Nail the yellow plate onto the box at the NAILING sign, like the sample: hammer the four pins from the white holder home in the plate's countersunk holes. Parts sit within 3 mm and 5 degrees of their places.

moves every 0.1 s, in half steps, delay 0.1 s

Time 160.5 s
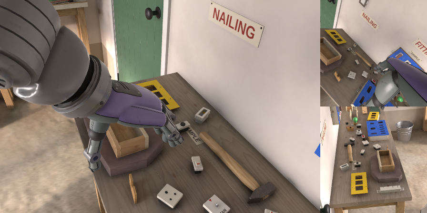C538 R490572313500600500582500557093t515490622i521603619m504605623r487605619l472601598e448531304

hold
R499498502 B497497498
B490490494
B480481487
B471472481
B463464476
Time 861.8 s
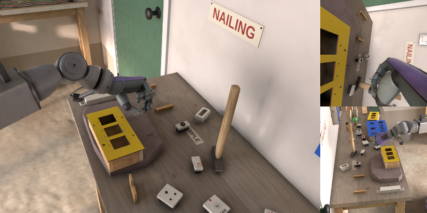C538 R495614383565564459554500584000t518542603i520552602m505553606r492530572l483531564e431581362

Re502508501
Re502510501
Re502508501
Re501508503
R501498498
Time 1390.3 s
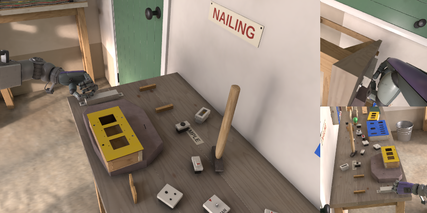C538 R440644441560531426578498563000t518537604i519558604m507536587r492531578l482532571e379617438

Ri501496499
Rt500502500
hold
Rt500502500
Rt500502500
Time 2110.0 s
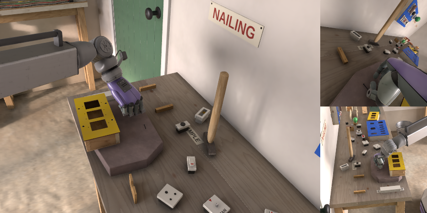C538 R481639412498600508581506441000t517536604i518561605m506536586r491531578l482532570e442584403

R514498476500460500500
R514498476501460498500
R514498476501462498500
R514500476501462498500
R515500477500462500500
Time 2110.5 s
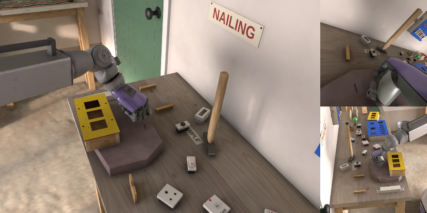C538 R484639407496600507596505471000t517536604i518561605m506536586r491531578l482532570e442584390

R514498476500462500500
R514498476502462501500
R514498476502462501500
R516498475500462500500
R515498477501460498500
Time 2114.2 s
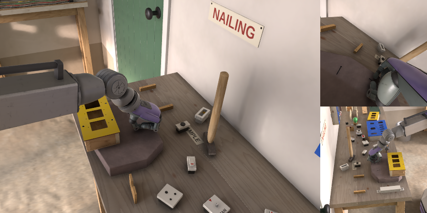C538 R492643398493600503594506533000t517536604i518561604m506536586r491531578l482532570e452587369

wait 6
R498502496
hold
Ri500501502
hold
hold
hold
Ri499501502
hold
hold
Rt500501500i500500501
R498502496t500503499i500497499m500500499r500500499l501500499
Rt501506497i501494497m500499496r500499496l501499497
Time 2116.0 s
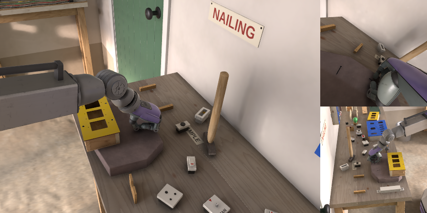C538 R493643398493600503594506533000t517536604i519560604m506536586r491531578l482532570e452587368

Rt501509495i502492495m500498496l502499496
Rt501507496m500498496r500499496l502499496
Rt499497502i499503502m500501503r500501502l500501502
R500500500
R500502500
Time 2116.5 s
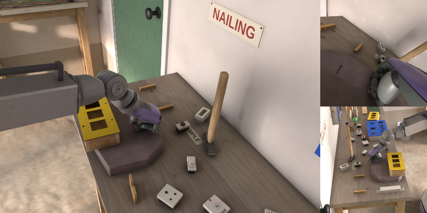C538 R492644398493600503594506533000t518542601i520554601m507534583r492531575l483531566e452587368

Rl500501502
R499502497t500498501i499503502l500500502
Rt500498502
Ri499504503l500500501
Rt501498502
Rt501497502i499504503
Ri499505503
Rt500500502i500501502
Rt500504501i501497500
hold
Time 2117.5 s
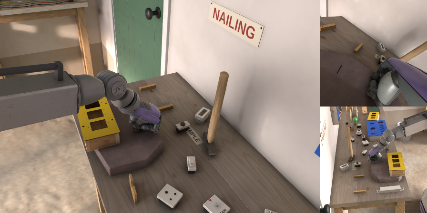C538 R492644398493600503594506533000t518539604i519556603m507536586r492532578l482532570e452587368

Ri500497499
hold
R501502498
hold
Rt500502501
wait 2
R501502498t500498500i500499500
Rt500500499i500497499m500500499r500499498l501500499
Rt501502498i501495497m500498496r500499496l501499496
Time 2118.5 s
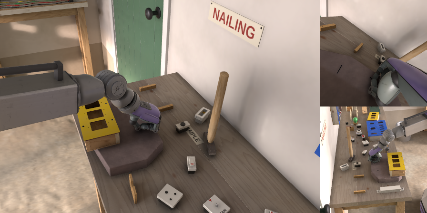C538 R492644398493600503594506533000t517542603i520554603m507536586r492532578l482532570e452587368

Rl502499496
Rt501504498m500498496r500499496l502499496
Rm500498496r500499496l502500496
Rm500498496r500499496l501499496
R499502497m500499496r500499496l501499496
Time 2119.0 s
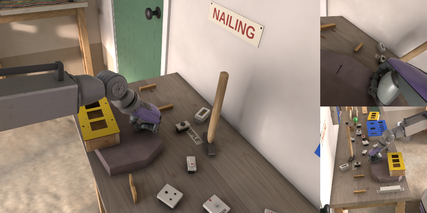C538 R492644398493600503594506533000t518542602i520552602m507534581r492530574l483531565e452588368

Rm500499496r500499496l500499496
Rt500502500m500499496r500499496
Rm500500496r500499496l500501499
Rr500500496
hold
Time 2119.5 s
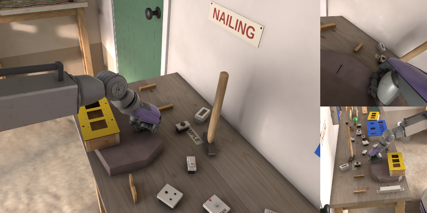C538 R492644398493600503594506533000t518542602i520552601m507532575r492529568l483530559e452588368

hold
R498500499502504501500
R498500499502512501500
R498500499500522500500
R497500498500530500500
R497500498500536500500
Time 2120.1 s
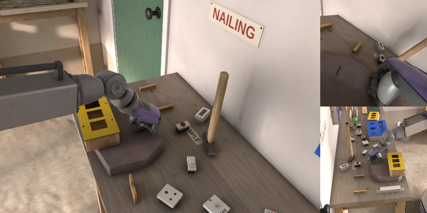C538 R492644398493600504596506526000t518542602i520552602m507532574r492529567l483531559e451588370

R498500496500540500500
R498500496500540500500
R495500497500540500500
R495500497500540500500
R497500498500540500500
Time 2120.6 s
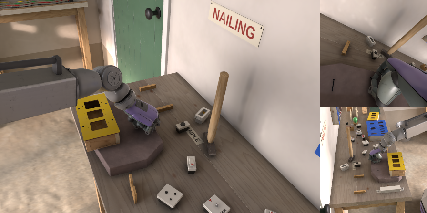C538 R492644398494600506600506494000t518542602i520552602m507532574r492529567l483531559e448588376

R497500498500540500500
R497500498499540502500
R495500497499540502500
R495500497500538500500
R495500497500540500500
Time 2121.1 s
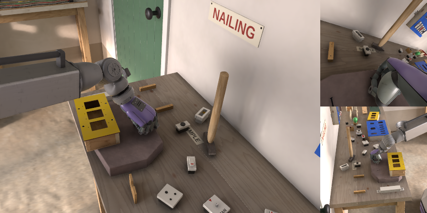C538 R491644398496600508592507462000t518542602i520552602m507532574r492529567l483531559e448588384

R495500497500540500500
R495500497500540500500
R493500496500540500500
R492500497499540502500
R492500497499540502500
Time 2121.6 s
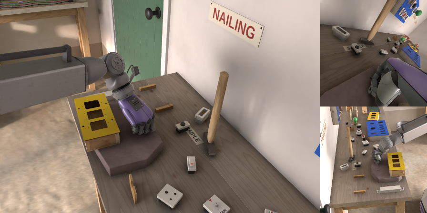C538 R490644398499600509574506433000t518542602i520552602m507532574r492529567l483531559e450588391

R494500498499538502500
R495500497500540500500
R495500497500536500500
R495500497500530500500
R497500498500520500500
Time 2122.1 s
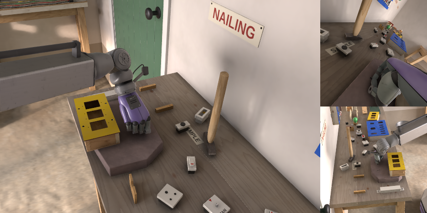C538 R489644397502600508549506413000t518542602i520552602m507532574r492529567l483531559e454588397

hold
R499498497
hold
hold
R499498497i500499499r500500499
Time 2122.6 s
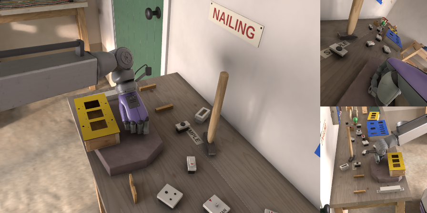C538 R489644397503600508541506409000t518542602i520552602m507532574r492529567l483531559e455588399

R499496497t500500499i500500501r500499500l500500499
Rt500498501i500503501m500501503r500500502l500500502
R499496497t500494501i499506502r500500503l500499505
R499496497t500494501i499507501m500500507l500501509
Rt500495501i499505501m500500507r499500503l499501506
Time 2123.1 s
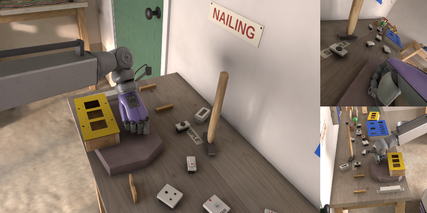C538 R488644397503600508541506409000t517540603i520555603m507533576r492529569l483530560e455588399

R499496497t500498500i499504501m500501506r499501503l500501504
R499496497r499501503
R499496497m499501503r500501503l501501502
R499496497m499501503r500501503l501501502
Ri500499500r500501503l500501502
R499494497i500499500m500502502l500501502
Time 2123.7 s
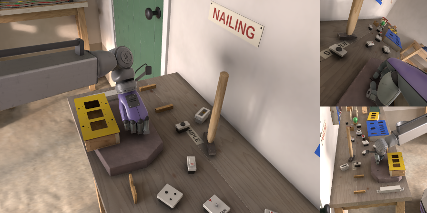C538 R488643397503600508541506409000t518535604i518561604m506534585r492530575l482531567e455587399

R499490497r500501502l500501502
R499484497l500501502
R499480497
R499478497
R499482497
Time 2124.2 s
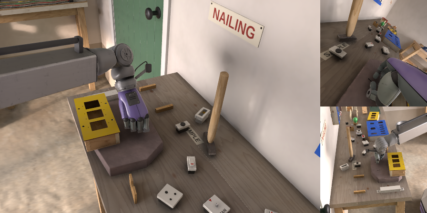C538 R488641397503600508541506409000t518535604i519560604m506536586r492532578l482533570e455585399

hold
hold
hold
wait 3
R501492498500492500500
R503484499500482500500
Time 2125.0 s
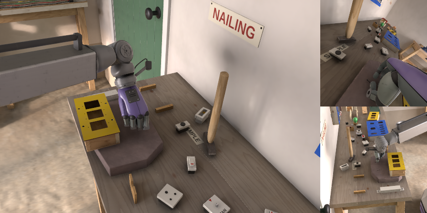C538 R488639397503600508541506409000t518535604i519560604m506536586r492532578l482533570e455584399

R503476499500472500500
R503472499500464500500
R503470499500460500500
R503472499500460500500
R501478503500460500500
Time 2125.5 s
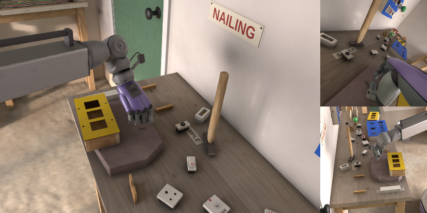C538 R489633398500600508564506424000t518535604i519560604m506536586r492532578l482533570e452579395

R498484506500460500500
R497490508499460497500
R497492508499460497500
R497492508499460497500
R499490509498462499500
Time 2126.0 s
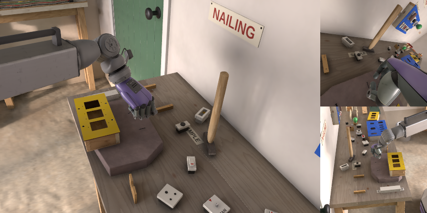C538 R489630400498600506587505450000t518535604i519560604m506536586r492532578l482533570e447576389

R499492509497462498500
R496492509497460498500
R496492509499460497500
R496490509499460497500
R497492508499460497500
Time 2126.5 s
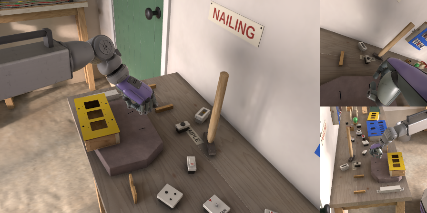C538 R489628403498600503598502482000t518535604i519560604m506536586r492532578l482533570e444575385

R497492508498460499500
R497492508498460499500
R498492511498462499500
R496494509498462499500
R497494508498460499500
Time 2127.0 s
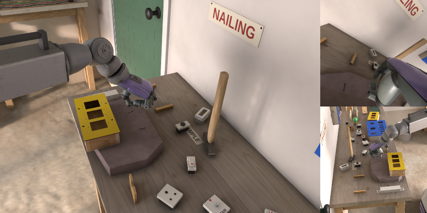C538 R488627406499600500599501516000t518535604i519560604m506536586r492532578l482533570e444574380

R496496507501460498500
R495498508503460499500
R493500507502460501500
R493500507500460500500
R493500507500460500500
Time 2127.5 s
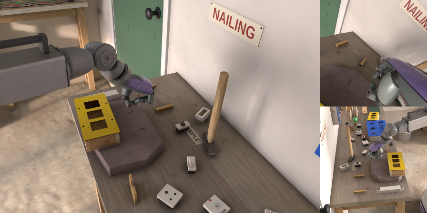C538 R487627408499600500587501549000t518535604i519560604m506536586r492532578l482533570e446574375

R493500507502460501500
R493500507502460501500
R493500507502460501500
R493500510502460501500
R495500508500460500500
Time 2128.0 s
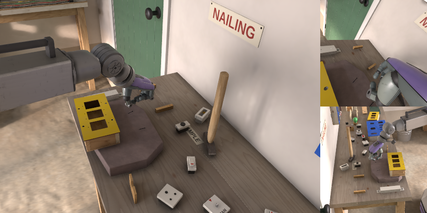C538 R485627411499600500566501575000t518535604i519560604m506536586r492532578l482533570e450575371

R493500507501460498500
R493500507502460501500
R493500507502460501500
R495500508500460500500
R493502507500460500500
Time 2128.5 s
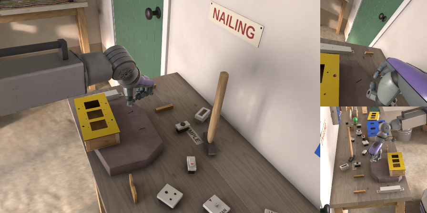C538 R484628414500600500536500593000t518535604i519560604m506536586r492532578l482533570e457575371

R494504506499460502500
R495508504499460502500
R497512505496462502500
R497516505494462501500
R498516503493460503500
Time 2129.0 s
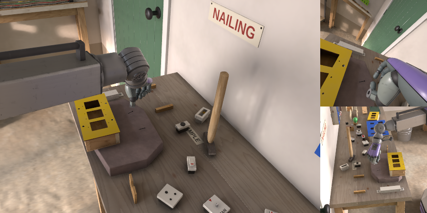C538 R482630416499600498503503600000t518535604i519560604m506536586r492532578l482533570e465577373

R498518503493460503500
R498518503494462501500
R496518502494462501500
R496516502493460503500
R498518503493460503500
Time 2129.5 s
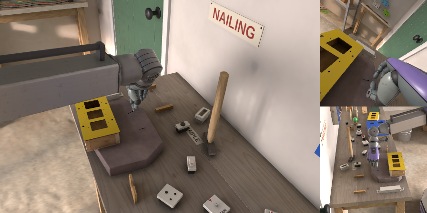C538 R482635417500600492469508595000t518535604i519560604m506536586r492532578l482533570e473580379

R498518503494462501500
R496514502494468501500
R497510501494476501500
R498504499497486501500
hold
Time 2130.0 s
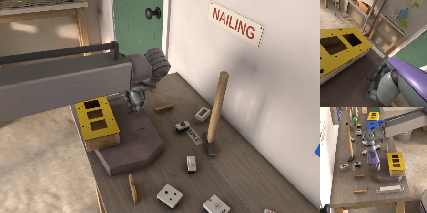C538 R482640418502599487444512582000t518535604i519560604m506536586r492532578l482533570e479583387

hold
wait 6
R498504499
R494508501
R493512503500498500500
R492510502
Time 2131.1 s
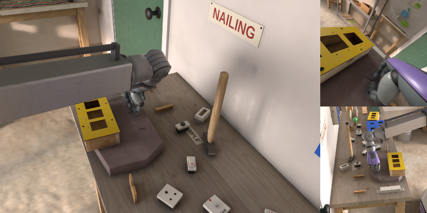C538 R481641418502599487444512582000t518535604i519560604m506536586r492532578l482533570e479585388

hold
hold
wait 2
R501498498
hold
hold
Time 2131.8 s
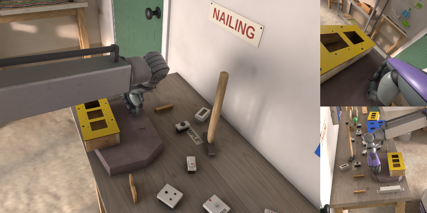C538 R480642418502599487443512581000t518535604i519560604m506536586r492532578l482533570e479586389

hold
R498496499
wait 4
R498500496
R498504496
R499506497
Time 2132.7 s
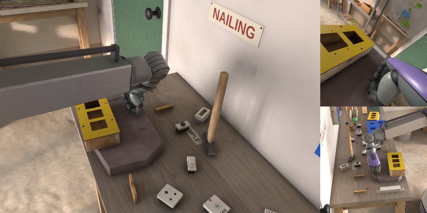C538 R480643419502599487443512581000t518535604i519560604m506536586r492532578l482533570e479586389

R499504497
R499504497
hold
hold
Ri500502502
hold
Ri499502502
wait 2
Ri499503503
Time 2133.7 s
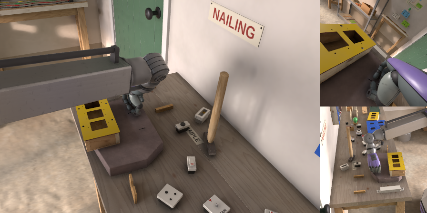C538 R480643419502599487443511581000t518535604i519559603m506536587r492532578l482533570e479587389

R499500497
hold
R499502497i499503503
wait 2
Rt500503500i500499500
R499504497t500503499i500498499r500499499
Rt500506497i501494497m500499496r500499496l501499497
R501504496t501508495i502492495m500498496
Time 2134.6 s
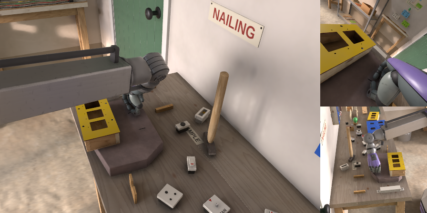C538 R480643419502599487443511581000t518537604i519558603m506536587r492532578l482533570e479587389

Rt501507497i501493497m500498496r500499496l502499496
R499500497t500497503i499504503m500501503r499500502l500501502
R499502497m500501503
R499504497l500501502
Ri499505503m500501502l500500502
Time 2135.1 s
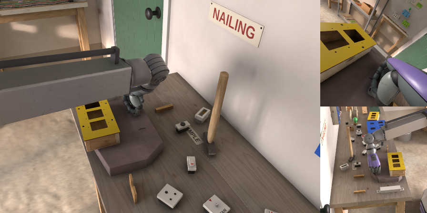C538 R480644419502599487443512581000t518541602i520554601m506535585r491531577l482532568e479587389

R499506497t500496502i499505503
Rt500496503i499506504
Ri498507504
Rt499496504i498508505
Rt499495504
Ri498509506
hold
Ri498509506
Rt500495504i498510506
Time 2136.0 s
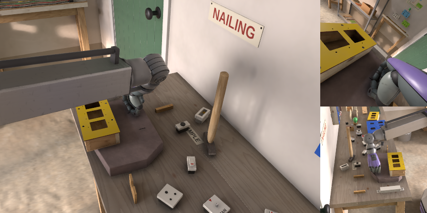C538 R480644418502599487443511581000t517538603i519556602m506536587r491531578l482532570e479587389

hold
Rt500497503i499504504
R501506498t500502501i500498501
Rt500503500i500497500
R501506498t500504500
R498504499
hold
R498504499t500502501
Ri500499500
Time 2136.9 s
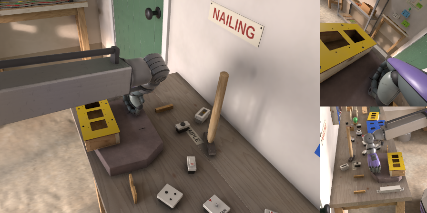C538 R480644418502599487443511581000t517541603i520553602m506536587r491531578l482532570e479587389

Rt500502501
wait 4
Rt501500500m500500499
Rt501502499i501496498m500499497r501499497l501500498
Rt501505497i501494496m500498496r501499496l502499496
Rm500498496
Rt501503499i501497498m500498496r500499496l502499496
Rt501502500i501498499m500498496r500499496l501499496
R498504499m500499496r500499496
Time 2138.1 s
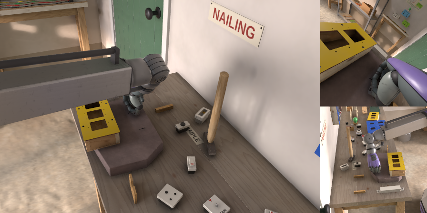C538 R480644418502599487443511581000t517542602i520552601m507534581r492530574l483531565e479587389

Rt500503500i500497499m500499497r500499496l500500498
Ri500497498m500500497r500499496l500501498
Rt500504499i500496498m500500497r500499496
Rt501505498i501495497m500499496r500500496l500500498
Rm500499496r500500496l501500498
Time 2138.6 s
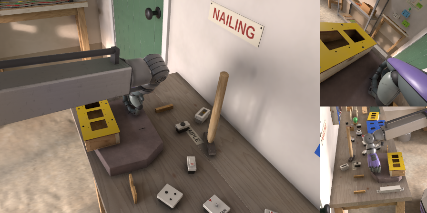C538 R480644418502599487443511581000t517542602i520551602m507533576r492528569l483531561e479587389

hold
Rm500500497r500500497l501500498
hold
R499504497
Rm500500498r499500497
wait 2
R499500497
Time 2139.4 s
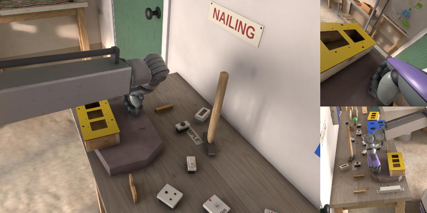C538 R480644419502599487443511581000t517542602i520551602m507532570r492528565l483531557e479587389

R499500497501498498500
R499498497
R499494497
R499490497
R499488497
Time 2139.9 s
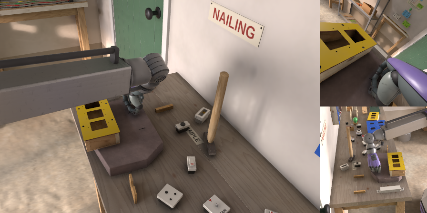C538 R480644418503599488442512581000t517542602i520551602m507532570r492528564l483531557e479587389

hold
hold
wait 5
R499486497
R499476497
R499468497
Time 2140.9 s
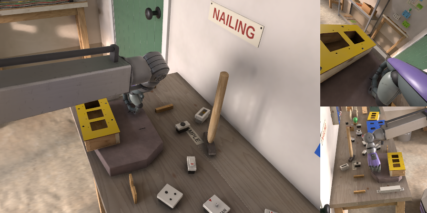C538 R480642418503599488442512581000t517542602i520551602m507532570r492528564l483531557e479586389

R499472497
R499482497
hold
R498496499
hold
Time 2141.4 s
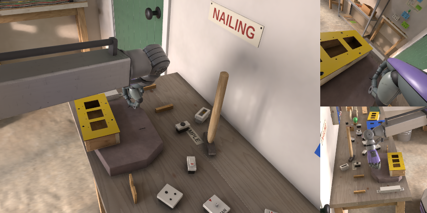C538 R480637418503599488442512581000t517542602i520551602m507532570r492528564l483531557e479581388

hold
hold
Rt501507497i501494496r500501499l500500501
Rt502512493i503490492m500501502l500500502
Rt502515490i503487489m500500501
Rt502515489i503486488l501500501
